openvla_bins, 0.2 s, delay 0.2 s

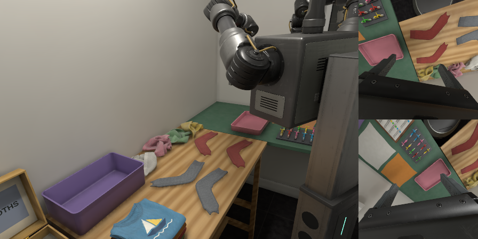R 659 -344 1352, 4 93 37, -87 21 -44, 110. L 322 -205 1258, 4 93 37, -87 21 -44, 110. Base. Camera 662, -4 -93 -37

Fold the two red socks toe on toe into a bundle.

128 128 128 128 128 128 255 128 128 128 128 128 128 255 128 128 131
